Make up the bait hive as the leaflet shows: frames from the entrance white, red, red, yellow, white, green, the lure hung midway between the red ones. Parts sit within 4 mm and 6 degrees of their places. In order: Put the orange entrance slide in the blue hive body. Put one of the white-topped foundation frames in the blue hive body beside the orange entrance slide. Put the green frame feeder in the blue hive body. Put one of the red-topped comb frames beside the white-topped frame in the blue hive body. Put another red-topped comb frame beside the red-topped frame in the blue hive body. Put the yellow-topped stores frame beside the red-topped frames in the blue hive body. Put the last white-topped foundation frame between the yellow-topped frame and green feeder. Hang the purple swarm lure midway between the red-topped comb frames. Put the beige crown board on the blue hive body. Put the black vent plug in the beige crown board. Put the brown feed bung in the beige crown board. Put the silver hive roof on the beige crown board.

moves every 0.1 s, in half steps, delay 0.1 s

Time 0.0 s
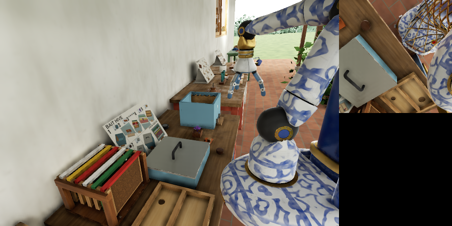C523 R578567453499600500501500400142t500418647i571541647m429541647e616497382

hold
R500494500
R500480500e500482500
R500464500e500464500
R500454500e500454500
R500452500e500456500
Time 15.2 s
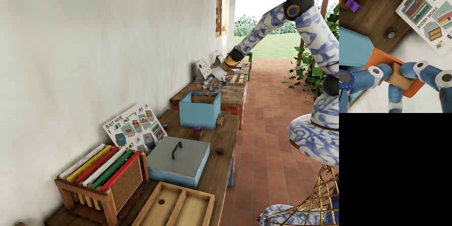C523 R551578525437573528428432515016t500486645i515508646m485508646e620488446

R565502573483524524500
R563500573483524524500
R564502571481524526500
R564502571481522526500
R564502571479522526500
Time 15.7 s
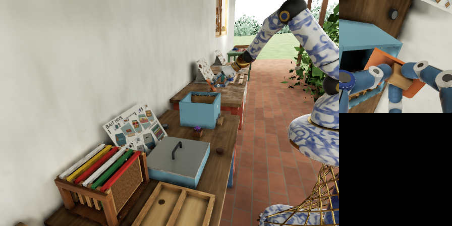C523 R567578545428562532451423542016t500486646i515508646m485508646e623491459

R562500570479522526500
R564502571479520526500
R564502571479520526500
R564502569479518526500
R562504566478518528500
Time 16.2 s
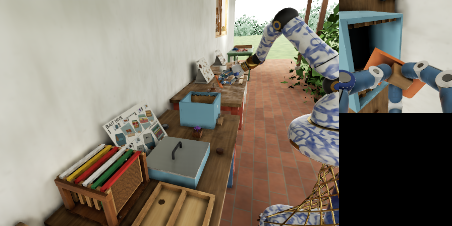C523 R584578564422552534479426564016t500486646i515508646m485508646e627498475

R557516560478518528500
R548528550476516527500
R534548535474514527500
R523566523474514527500
R511582511474512527500
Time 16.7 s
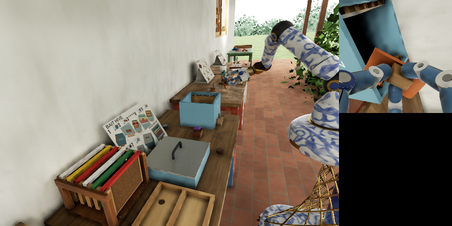C523 R596586577415540535506441581016t500486646i515508646m485508646e635509492

R504592502474512527500e508574549
R502594498474510527500
R500596498474510527500
R500598498474512527500
R500596498475512525500
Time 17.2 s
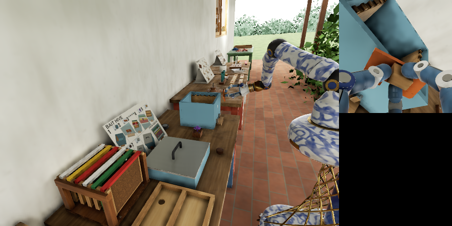C523 R597610578410527535526467591016t500486646i515508646m485508646e639529505

R500596498474510527500
R500596498474510527500
R494590501477510523500
R487576504482508518500
R477558509488506513500
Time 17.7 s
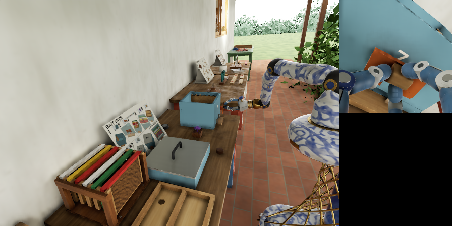C523 R596635579409514539538495592016t500486646i515508646m485508646e645554512

R468536512493502505500
R477516507
hold
R500500500
R500500500500502500500
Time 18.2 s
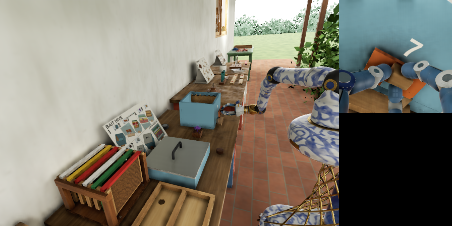C523 R591641581409513539539501592016t500486646i515508646m485508646e646566512

hold
R500498500
hold
hold
R494502503502498502500
R489506507503498504500
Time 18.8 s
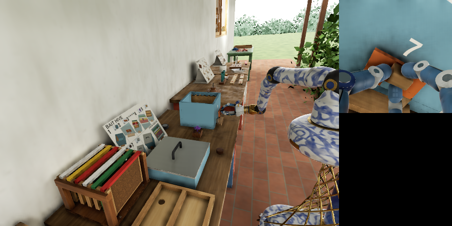C523 R591641581409513540540501592016t500486646i515508646m485508646e645565512

R489508509503500506500m509499497
R489506507503500506500
R491510505503500504500
R496510503501500504500
R498512500
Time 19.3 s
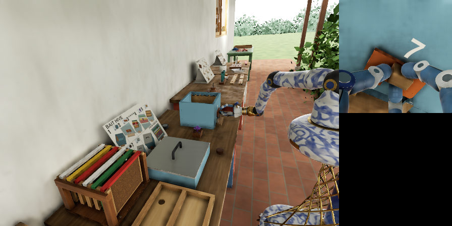C523 R588643583408507539539500592016t500486646i515508646m485508646e646572511

R500512500
R500516500
R500518500
R500520498
R500520500
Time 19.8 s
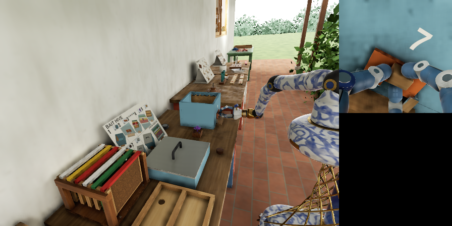C523 R588647583408506539539501592016t500486646i515508646m485508646e647578510

R500522500
R500520500
R500512498
hold
hold
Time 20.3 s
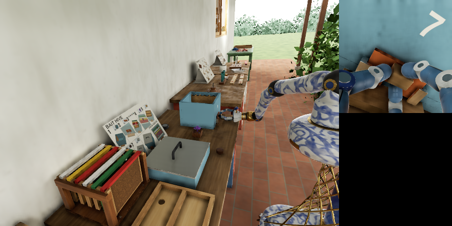C523 R588652583408506539539501592016t500486646i515508646m485508646e648584509

hold
Rt500501500i496499498m505499498
Rt500499500i499500500m501500500
Ri501500500m499501500
Rt500498500i501501500m498501500
Rt500497500i502501500m498501500
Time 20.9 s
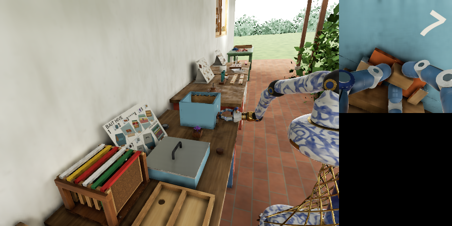C523 R588652583408506539539501592019t500485646i516509646m484509647e648584509

Rt500497500i502502500m498502500
Rt500494500i504503500m496503500
Rt500494501i503502500
Rm498501500
hold
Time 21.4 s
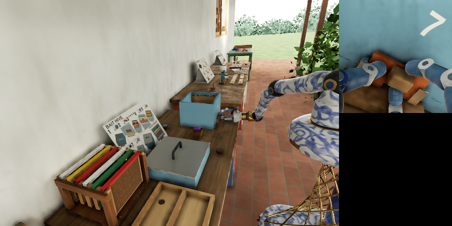C523 R588652583408506539539501592029t500478646i520511646m480512646e648584509

R506498499t500499500m498501500
R515496494
R526490489e499478506
R532484486m500500501
R532482486m501500500
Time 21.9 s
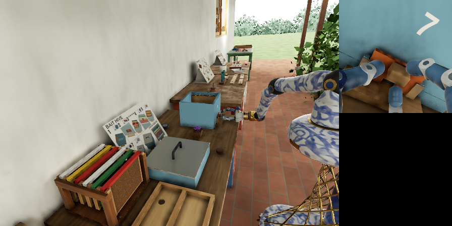C523 R592651581408506539539501592032t500476646i520512646m479512646e648581510

R528482487
R519486492
R508494497
hold
hold
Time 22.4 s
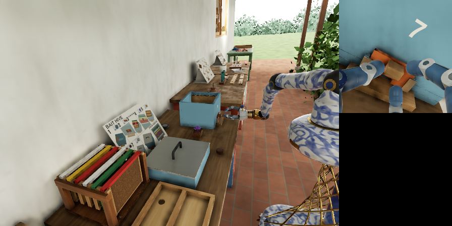C523 R597647579408506539539501592031t500476646i520512646m479512647e650575511

R500474498503498494500t500496500i504502500m496502500
R500444498506496487500
R497416494509496479500
R494398487511494475500
R489392476511490473500
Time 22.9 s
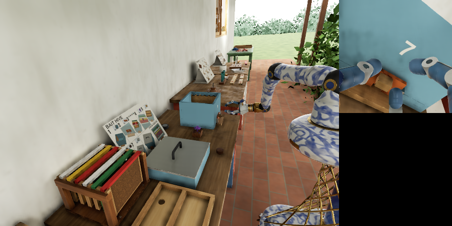C523 R597635578409514538537492592039t500472647i524513646m476514647e647560512

R486392464512488471500e452362462
R480400449512486469500e448370449
R474410436512484469500
R469426424510482469500
R467440413510482471500
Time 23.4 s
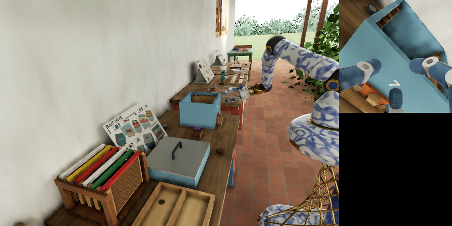C523 R592610564412535531522473594040t500472647i524514647m476514647e635525502

R462456404509480473500
R462470400507480475500
R460482398505480476500
R461490396505480478500
R459494394505480478500
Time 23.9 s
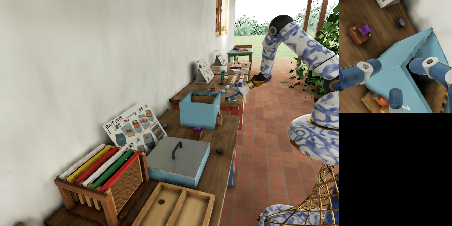C523 R583602538417553520500464593040t500472647i524514647m476514647e627503482

R461496396505482478500
R459498396504482480500
R459498396503482480500
R461498396503482480500
R461498396505482478500
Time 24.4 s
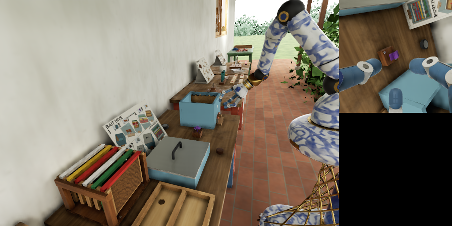C523 R573601510426566511478461590040t500472647i524514647m476514647e624492463

R459498394505480478500
R459498396504482480500
R460498398504482480500
R460498398504482480500
R460498398504482480500
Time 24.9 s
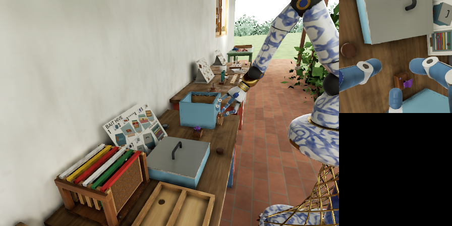C523 R563602482438579503457463582040t500472647i524514647m476514647e627484446

R459498396504482480500
R459498396504482480500
R459498396504484480500
R458498398504484482500
R459498396503484480500
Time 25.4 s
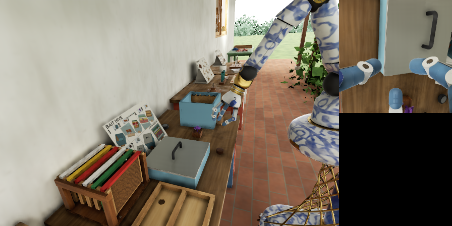C523 R553602453453588498438469572040t500472647i524514647m476514647e628482435

R461498396503482480500
R461498396504482480500
R460500398504484480500
R459500396504484480500
R459500394504484480500
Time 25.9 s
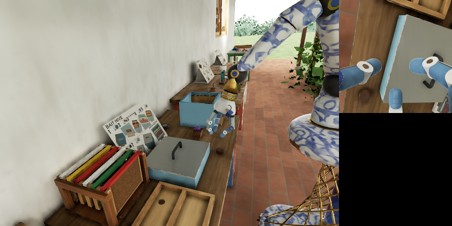C523 R543602425471596496423479560040t500472647i524514647m476514647e621487414

R461498396504484482500e473546430
R461500396504482482500e470550438
R459500392504482480500
R459500396504482480500
R462502402504484482500
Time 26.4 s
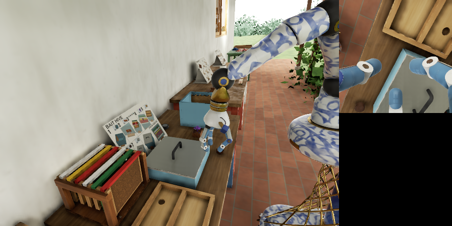C523 R534601397490599498411492546040t500472647i524514647m476514647e613500396

R470502422502488488500
R477500443501490492500
R488498470
R497500492498498498500
R500500500498500500500
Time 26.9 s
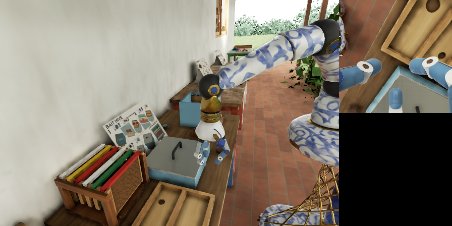C523 R528602381499600500407499537040t500472647i524514647m476514647e605512390

hold
hold
B502499500
B506498500
B510497500
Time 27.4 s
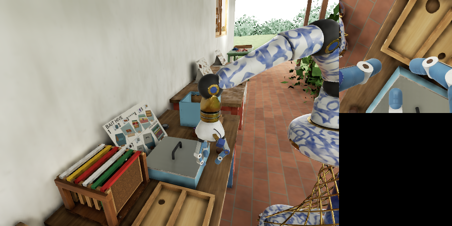C523 R528602382499600499407499537040t500472647i524514647m476514647e604512390

B514496500
B519495499
B522494499
B526493499
B530492500
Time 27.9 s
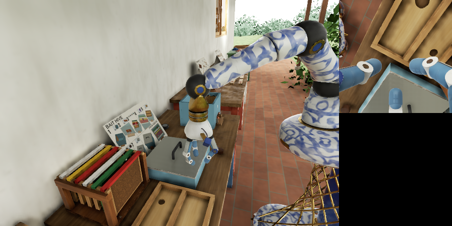C523 R518602384499600499407499538040t500472647i524514647m476514647e596512392

B533491500
B536491499
B539490499
B541489499
B543488499
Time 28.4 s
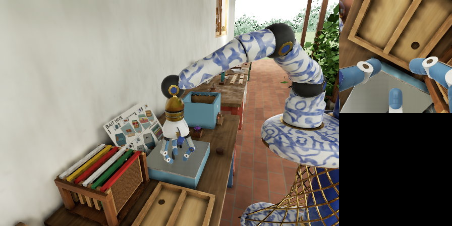C523 R499602389499600499407499538040t500472647i524514647m476514647e578512397

B544488499
B545488499
B545488499
B547487499
B546487499
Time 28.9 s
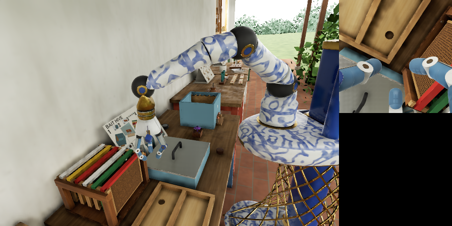C523 R475602395499600499408499538040t500472647i524514647m476514647e554512403

B545488499
B544489499
B543489499
B541488499
B538489499
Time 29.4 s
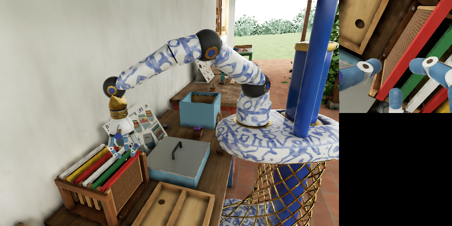C523 R450602402499600499408499538040t500472647i524514647m476514647e529512409

B536490499
B535491499
B531492499
B527493499
B523494500
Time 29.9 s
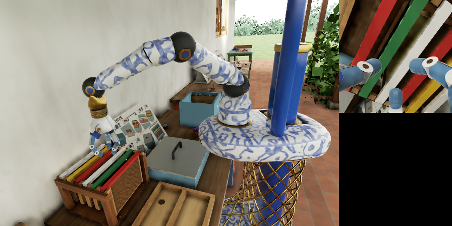C523 R432602407499600499408499539040t500472647i524514647m476514647e510512414

B520495500
B515496500
B511497500
B507498500
hold
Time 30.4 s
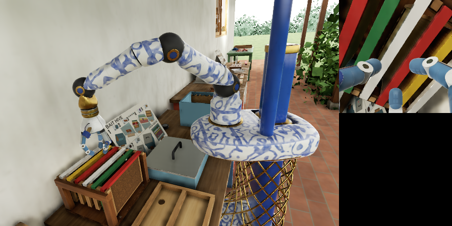C523 R423602409499600499408499539040t500472647i524514647m476514647e501512416

hold
hold
hold
hold
R503506504
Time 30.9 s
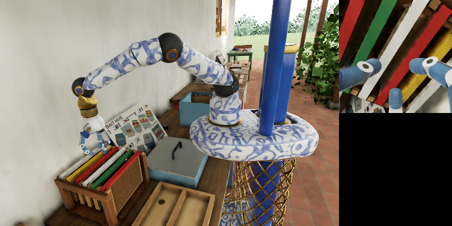C523 R423602409499600499408499539040t500472647i524514647m476514647e500512416

R505514509
R503528508
R501540504
R500540500
R500532500
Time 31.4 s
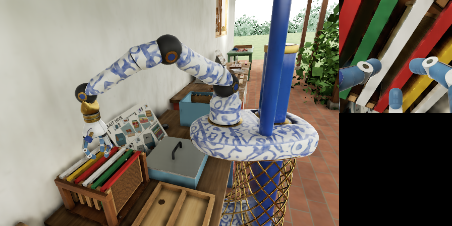C523 R424608410499600499408499539040t500472647i524514647m476514647e499514416

R502518500
hold
hold
hold
R503514510498502498500
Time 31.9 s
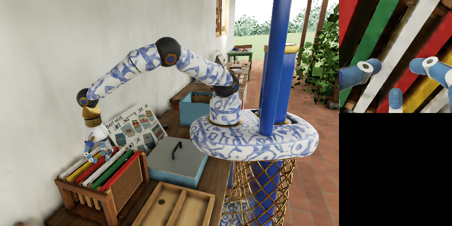C523 R424612410499600499408499539040t500472647i524514647m476514647e498516416

R504530519
R504534517
R503530506
R502528502
R500526502
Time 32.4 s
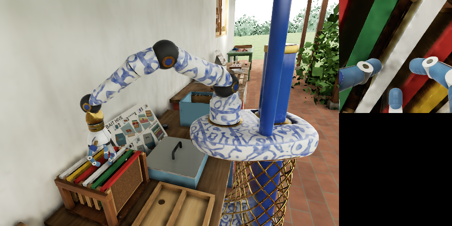C523 R425619413500600499408501540040t500472647i524514647m476514647e496518417

R500516500
hold
hold
Rt500503500i498499500m502499500
Rt500508500i493496500m507496500
Rt500512500i490494500m510494500
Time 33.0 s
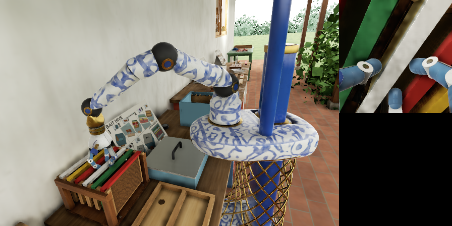C523 R425622413500600499408500540039t500473646i524513646m476514646e495519417

Rt500508500i490494500m510494500
Rt500502498i498499498m502499498
Rt500506495i495496495m504496495
Rt500511493i492493493m508493493
Rt500511495i493494496m506494496
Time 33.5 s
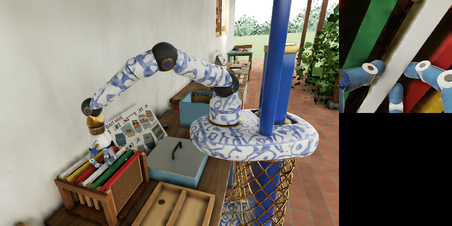C523 R425622413500600499408500540024t500477647i516510646m484510645e495519417

Rt500512495i495493497m505494497
Ri497493498m503494498
Rt500512496m503493498
Rt500511496i498492498
hold
R500496502
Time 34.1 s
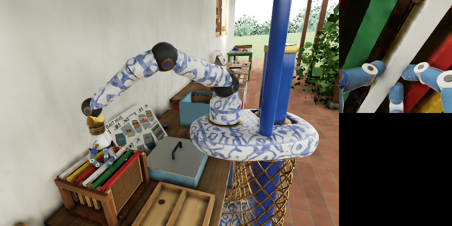C523 R425622413500600499408500540020t500478646i513509644m487509644e495519417

R500482500t500512495i498492498m502493498
R500464500
R500440500500500498500
R500418500i499492497m501492498
R502400500
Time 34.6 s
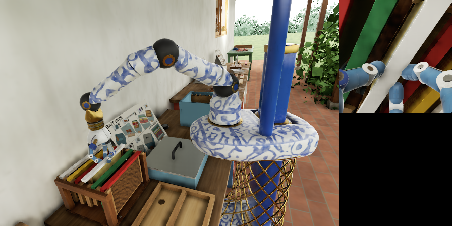C523 R424614413500600499408501540020t500478646i513509644m487509644e497516417

R502390500500500500500e527460507
R500384500i500492498m500492498e525464507
R500390500
R500404500i493495496m507495496
R501420504
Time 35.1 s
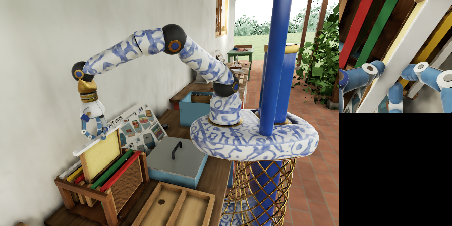C523 R425586413500600498408500540020t500477647i513508644m486508644e504506420

R514452518
R530480536
R549494559
R563496576
R570498585
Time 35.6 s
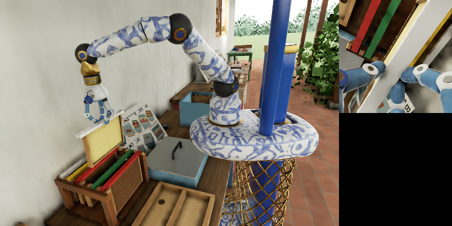C523 R431575421500600498408500540017t500478646i510509643m489509643e510497425

R574498588
R574498588
R575498590
R573498590
R574498588
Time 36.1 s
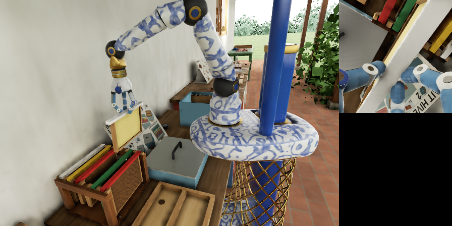C523 R449575444499600498408500539017t500478646i510509643m489509643e525483436

R574500588
R573498590
R573498590
R573498590
R572500588
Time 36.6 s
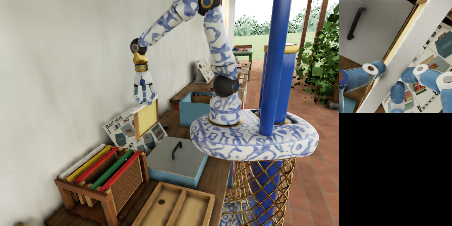C523 R469575468499600498408500539017t500478646i510509643m489509643e539476450

R572498588
R573498590
R573498590
R571498590
R573498590
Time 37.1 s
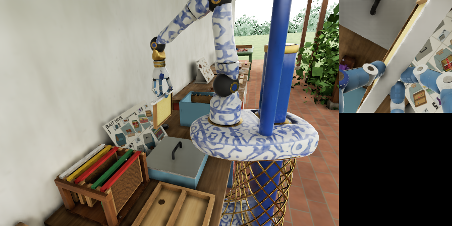C523 R488575491499600498408500539017t500478646i510509643m490509643e552474460

R573498590i497493498m503494498
R573498590
R573498590
R573498590
R573498590e429508491
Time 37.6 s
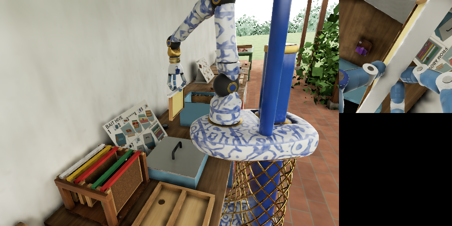C523 R507575515499600498408500539017t500478646i510509643m489509643e555474462

R573500592e407514500
R571498592e412520523
R575500592
R575500592
R573500590
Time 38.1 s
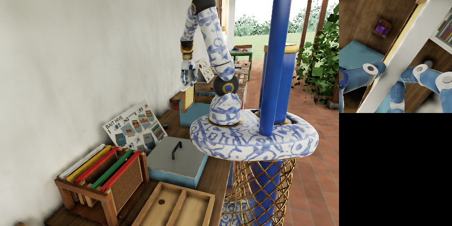C523 R526575538498600498408499539017t500478646i510509643m489509643e536478467

R573500590
R575500590
R575500590
R573498590e499544589
R573498590
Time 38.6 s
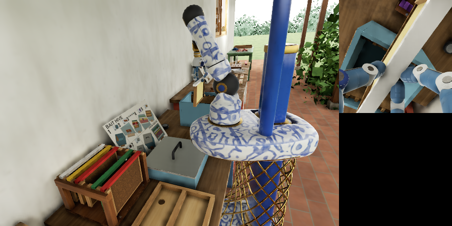C523 R545575562499600498408499540017t500478646i510509643m490509643e530487488

R571500590
R572500588
R568500583
R556500570
R540500549
